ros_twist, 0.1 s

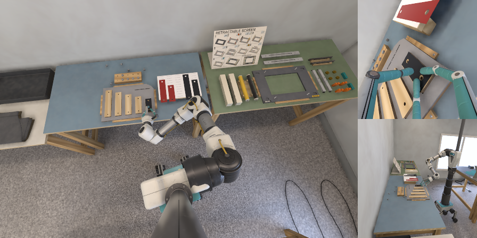R 585 49 36, 82 -15 -55, -54 10 -83, 17, tips 0 -16 199, 13 6 199, -14 6 199. Base. Camera 29 -21 1136, 34 -11 -93, -30 -95 0

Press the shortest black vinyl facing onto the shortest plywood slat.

twist: {linear: {x: 0.000, y: 0.000, z: 0.000}, angular: {x: 0.00, y: 0.00, z: 0.00}}
gripper: {position: 0.024}
thumb: {thumb_x: 0.000, thumb_y: 0.000, thumb_z: 0.000}
index: {index_x: 0.000, index_y: 0.000, index_z: 0.000}
middle: {middle_x: 0.000, middle_y: 0.000, middle_z: 0.000}
cmd_vel: {linear: {x: 0.000, y: 0.000}, angular: {z: 0.00}}
